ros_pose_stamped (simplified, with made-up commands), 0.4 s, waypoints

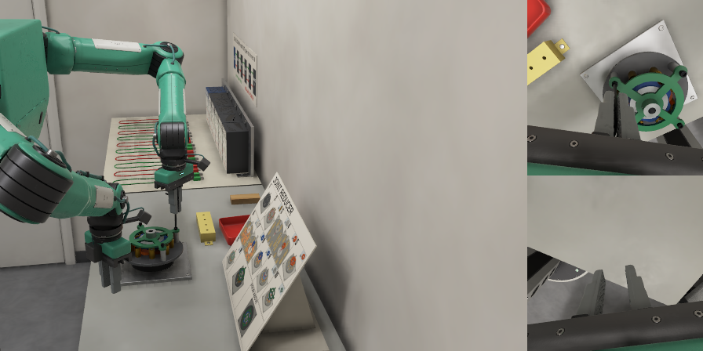R 348 -239 121, -1 1 -100, 70 -72 -1, 26. L 468 91 154, -1 0 -100, -58 -82 1, 5. Base. Camera 609 -1414 843, 6 93 -37, 100 -6 1
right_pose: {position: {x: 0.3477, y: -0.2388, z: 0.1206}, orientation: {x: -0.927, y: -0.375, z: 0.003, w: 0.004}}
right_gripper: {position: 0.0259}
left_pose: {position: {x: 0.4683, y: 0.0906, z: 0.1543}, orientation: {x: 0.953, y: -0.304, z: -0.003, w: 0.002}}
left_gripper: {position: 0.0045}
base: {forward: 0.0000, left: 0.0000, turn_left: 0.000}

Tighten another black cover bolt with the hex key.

right_pose: {position: {x: 0.3475, y: -0.2392, z: 0.1205}, orientation: {x: -0.927, y: -0.375, z: 0.003, w: 0.004}}
left_pose: {position: {x: 0.4678, y: 0.0929, z: 0.1549}, orientation: {x: 0.985, y: 0.171, z: -0.003, w: 0.001}}
left_gripper: {position: 0.0003}
